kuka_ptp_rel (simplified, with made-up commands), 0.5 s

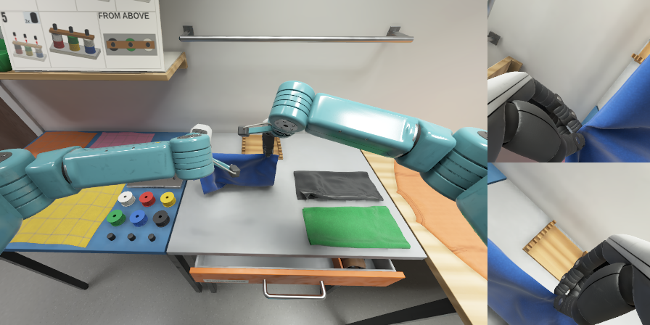R joints 92 24 -79 98 48 -87 72, 584 -69 930, -1 1 -100, 100 -2 -1, 0, tips 16 44 122, 21 55 125, 5 53 124. L joints 86 29 -85 113 17 -98 75, 584 124 930, 35 26 -90, -93 0 -36, 0, tips 16 -42 122, 21 -57 125, 4 -57 124. Torso joints 236. Base. Head 0 45. Camera 179 0 1292, 71 0 -71, 0 -100 0

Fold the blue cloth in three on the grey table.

R: PTP_REL {A1 -2.87, A2 1.30, A3 -0.48, A4 4.90, A5 0.34, A6 -1.98, A7 2.92}
R: GRIP(0.1)
L: PTP_REL {A1 -3.40, A2 2.52, A3 1.33, A4 4.87, A5 2.91, A6 -0.64, A7 1.53}
